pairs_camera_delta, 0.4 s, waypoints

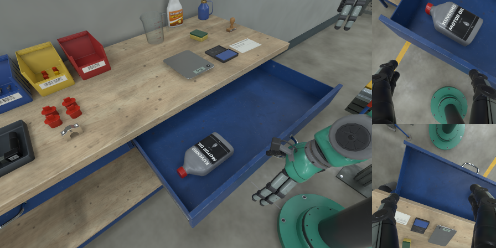R 478 -332 549, 5 65 76, -45 69 -57, 126, tips 0 -75 146, 12 74 147, -12 74 147. L 217 136 489, -33 49 81, 43 -68 59, 126, tips 0 75 145, 12 -74 147, -12 -74 146. Camera 649, -5 -65 -76

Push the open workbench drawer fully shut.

R: position x=+0 y=+0 z=+0 rotation rx=+0.1 ry=+0.0 rz=+0.0 | L: position x=+14 y=+66 z=+61 rotation rx=+0.0 ry=+1.5 rz=-0.2 index index_x=+0 index_y=+0 index_z=+0 middle middle_x=+0 middle_y=+0 middle_z=+0
